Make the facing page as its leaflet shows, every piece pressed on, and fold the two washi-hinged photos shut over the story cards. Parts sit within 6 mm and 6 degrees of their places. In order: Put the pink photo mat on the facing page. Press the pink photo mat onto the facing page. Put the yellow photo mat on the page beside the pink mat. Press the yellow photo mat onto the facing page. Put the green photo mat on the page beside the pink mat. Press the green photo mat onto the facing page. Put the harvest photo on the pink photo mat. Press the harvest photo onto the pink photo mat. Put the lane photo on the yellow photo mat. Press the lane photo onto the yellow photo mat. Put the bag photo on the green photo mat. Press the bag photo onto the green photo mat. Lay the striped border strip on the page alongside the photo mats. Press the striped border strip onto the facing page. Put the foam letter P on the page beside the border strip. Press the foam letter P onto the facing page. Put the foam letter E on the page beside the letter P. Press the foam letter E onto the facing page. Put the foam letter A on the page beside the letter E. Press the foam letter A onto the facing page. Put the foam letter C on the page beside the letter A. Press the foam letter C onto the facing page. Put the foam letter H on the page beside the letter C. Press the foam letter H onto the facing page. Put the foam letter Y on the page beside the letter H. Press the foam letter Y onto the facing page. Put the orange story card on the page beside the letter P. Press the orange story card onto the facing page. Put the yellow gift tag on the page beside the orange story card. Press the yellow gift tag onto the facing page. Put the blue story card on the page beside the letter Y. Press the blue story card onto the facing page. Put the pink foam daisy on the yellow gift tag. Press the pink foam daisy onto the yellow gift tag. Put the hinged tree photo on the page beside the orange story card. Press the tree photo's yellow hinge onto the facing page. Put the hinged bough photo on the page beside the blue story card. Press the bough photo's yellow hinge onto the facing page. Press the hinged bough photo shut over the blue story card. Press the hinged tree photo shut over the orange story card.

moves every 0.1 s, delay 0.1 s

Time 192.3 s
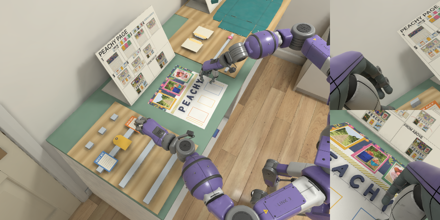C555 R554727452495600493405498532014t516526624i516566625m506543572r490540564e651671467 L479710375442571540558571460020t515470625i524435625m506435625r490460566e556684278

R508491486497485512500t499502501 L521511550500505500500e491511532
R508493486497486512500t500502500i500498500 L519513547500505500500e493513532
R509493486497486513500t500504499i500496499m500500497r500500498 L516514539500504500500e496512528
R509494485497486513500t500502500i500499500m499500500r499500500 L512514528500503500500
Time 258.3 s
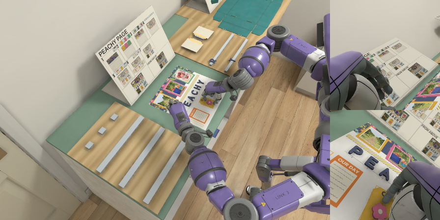C555 R556733424500600500411500546018t515524624i515571625m507543569r490541561e627676470 L511714398473571565528570434020t515471624i523436625m506436625r490460566e555685282

R500494500i500501500r500499504
R501490499499500499500t500499500m499500502
R508491494497500495500
R515495490495499491500m500500501r500500501
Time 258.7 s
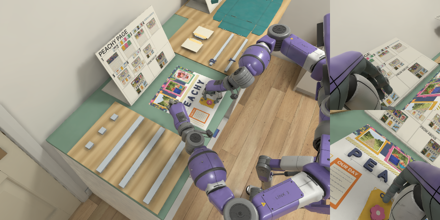C555 R556730424502600499411502546020t515522624i515572625m506543573r490540565e627675470 L511714398473571565528570434020t515471624i523436625m506436625r490460566e555685282

R511502492496499493500
R505506497
R501508500
R500506500e499498500
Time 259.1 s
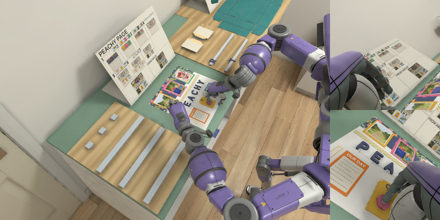C555 R560731421509599495412511545021t515522624i516572625m506543574r490540566e627674470 L511714398473571565528570434020t515471624i523436625m506436625r490460566e555685282

R500504500e500497501
Re500501500
hold
Ri499501501
